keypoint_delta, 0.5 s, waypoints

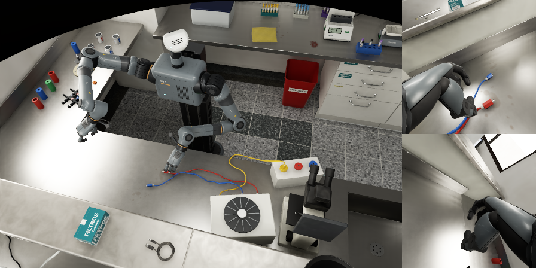R -687 1226 871, -23 95 19, -79 -7 -60, 15, tips 17 24 108, 26 68 109, 6 44 75, -13 40 67. L -278 1440 782, -36 92 -14, 28 24 93, 15, tips 17 -24 107, 26 -68 109, 6 -44 75, -13 -40 67. Base. Camera 1520, -5 82 57, 100 7 0

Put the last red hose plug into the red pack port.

R500500500504500503496500498t500500500i500500501m500500499r500500500 L498554490474482561487504548t500501500i500501500m500500500r500500500 B500500500
